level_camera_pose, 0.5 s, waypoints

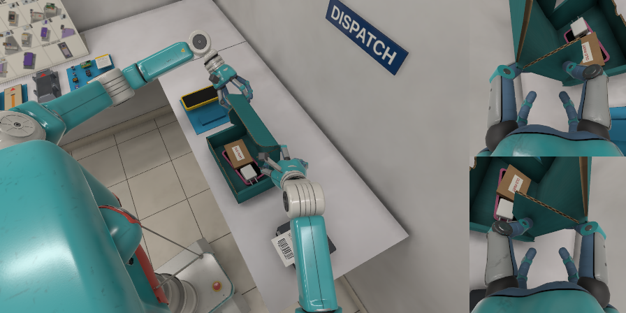R 93 631 350, -7 65 76, 100 0 9, 62, tips 0 -38 123, 38 0 123, 0 37 123, -38 0 123. L -15 623 570, 55 64 -54, -70 0 -71, 63, tips 0 38 123, 37 0 123, 0 -38 123, -38 0 123. Base. Camera 792, -5 86 51, 100 6 0
R523658338493565576600500509062t500500500i500500500m500500500r500500500 L496656392555564446430500429063t500500500i500500500m500500500r500500500 B500500500

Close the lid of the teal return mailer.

R514663336481567572597500525065t500497501 L489661386544567440419500441066t500502500
